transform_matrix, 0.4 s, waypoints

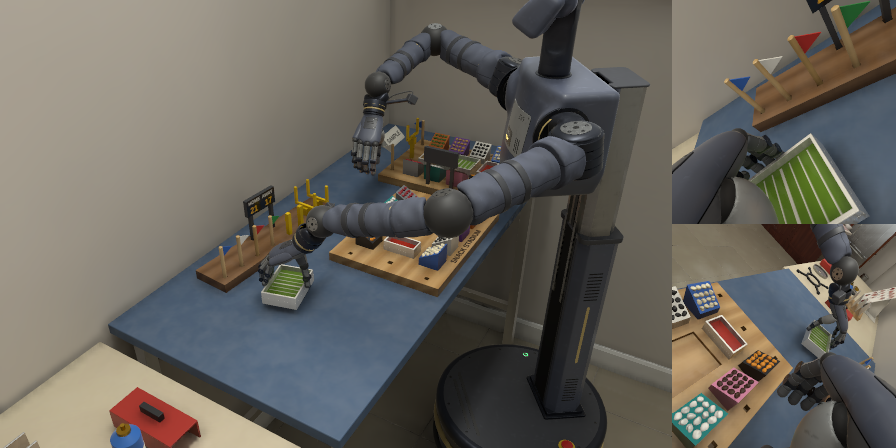R 452 -180 189, 0 0 -100, 35 94 0, 50, tips 15 14 124, 21 80 125, 4 79 125, -12 80 122, -28 83 110. L 699 145 50, 0 0 -100, -92 38 0, 85, tips 16 2 125, 21 -98 126, 4 -98 125, -13 -98 122, -27 -91 108. Base. Camera 622 1395 976, -3 -85 -53, -100 6 -3
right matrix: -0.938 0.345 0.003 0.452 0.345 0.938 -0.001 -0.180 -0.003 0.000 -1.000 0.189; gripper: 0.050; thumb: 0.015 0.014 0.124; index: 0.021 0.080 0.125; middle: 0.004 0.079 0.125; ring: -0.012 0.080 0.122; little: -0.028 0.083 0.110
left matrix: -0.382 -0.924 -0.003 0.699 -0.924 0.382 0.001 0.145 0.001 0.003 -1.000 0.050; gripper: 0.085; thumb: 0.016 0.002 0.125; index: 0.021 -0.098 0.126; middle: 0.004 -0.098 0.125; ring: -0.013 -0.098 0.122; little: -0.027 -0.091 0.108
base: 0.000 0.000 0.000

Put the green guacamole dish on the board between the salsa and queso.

right matrix: -0.938 0.345 0.004 0.451 0.345 0.938 -0.001 -0.180 -0.004 0.001 -1.000 0.190; gripper: 0.051; thumb: 0.016 0.015 0.124; index: 0.021 0.079 0.125; middle: 0.004 0.080 0.125; ring: -0.013 0.080 0.122; little: -0.028 0.083 0.109
left matrix: -0.411 -0.911 -0.001 0.653 -0.911 0.411 0.000 0.117 0.000 0.001 -1.000 0.126; gripper: 0.070; thumb: 0.016 -0.022 0.125; index: 0.021 -0.084 0.128; middle: 0.004 -0.091 0.125; ring: -0.012 -0.094 0.122; little: -0.028 -0.095 0.107
